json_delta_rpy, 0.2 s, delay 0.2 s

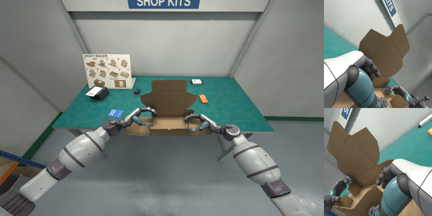R 594 -180 841, -14 96 -24, 99 15 1, 63, tips 21 15 153, 30 99 155, 6 99 155. L 605 62 893, -19 -97 -15, -96 21 -16, 61, tips 21 -18 153, 30 -99 154, 6 -99 154. Base. Head 0 48. Camera 188 -1 1452, 67 0 -74, 0 -100 0

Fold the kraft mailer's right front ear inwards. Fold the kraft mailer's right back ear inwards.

{"right": {"position": {"x": -0.1, "y": -11.0, "z": 0.1}, "grip": 0.50, "thumb": {"thumb_x": 0.7, "thumb_y": 1.2, "thumb_z": -0.1}}, "left": {"grip": 0.60, "middle": {"middle_x": -0.1, "middle_y": -0.8, "middle_z": 1.2}}, "base": {"forward": 0.0, "left": 0.2, "turn_left": 0.0}}
